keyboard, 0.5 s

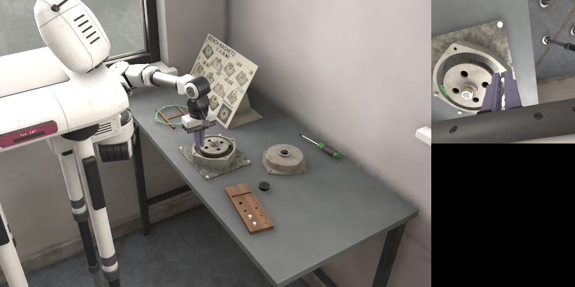R -61 957 1368, 0 100 0, -86 0 -51, 6. Base. Camera 1065, 0 57 82, 100 0 0

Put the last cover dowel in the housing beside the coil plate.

> a15 f30 w19 x6
